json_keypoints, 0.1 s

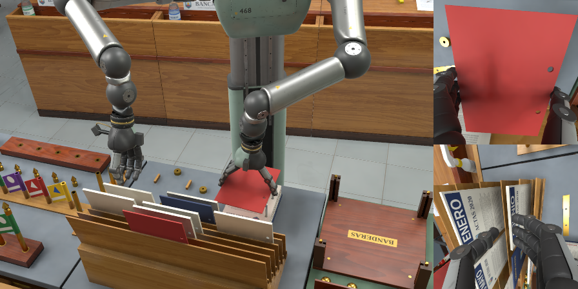R 563 -430 288, 28 -11 -95, -89 35 -30, 21, tips 0 -21 145, 23 19 146, 0 19 147, -23 19 147. L 464 -88 127, 1 -7 -100, 40 92 -6, 126, tips 0 82 141, 23 -81 142, 0 -81 142, -23 -81 142. Base. Camera 1560 -166 1165, -78 -1 -62, 4 100 -6
{"right": {"points": [529.8, -416.4, 402.5, 581.3, -437.3, 294.1, 544.5, -422.6, 281.7], "thumb": [0.0, -20.6, 145.0], "index": [23.0, 18.9, 146.2], "middle": [0.0, 18.6, 147.0], "ring": [-23.0, 19.4, 147.1]}, "left": {"points": [462.9, -79.5, 246.3, 492.7, -21.3, 122.0, 434.7, -155.1, 131.4], "thumb": [0.0, 81.7, 141.2], "index": [23.0, -81.4, 141.9], "middle": [0.0, -81.4, 141.9], "ring": [-23.0, -81.2, 141.8]}, "base": [0.0, 0.0, 0.000]}

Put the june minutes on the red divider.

{"right": {"points": [526.4, -414.5, 379.9, 578.6, -435.5, 271.8, 541.8, -420.8, 259.2], "thumb": [0.0, -20.0, 145.1], "index": [23.0, 19.0, 146.2], "middle": [0.0, 18.7, 147.0], "ring": [-23.0, 19.5, 147.0]}, "left": {"points": [467.2, -80.9, 239.5, 490.8, -17.5, 116.4, 435.5, -152.6, 122.9], "thumb": [0.0, 64.5, 148.1], "index": [23.0, -72.3, 146.0], "middle": [0.0, -73.4, 145.3], "ring": [-23.0, -71.2, 146.8]}, "base": [-0.1, 0.1, 0.000]}
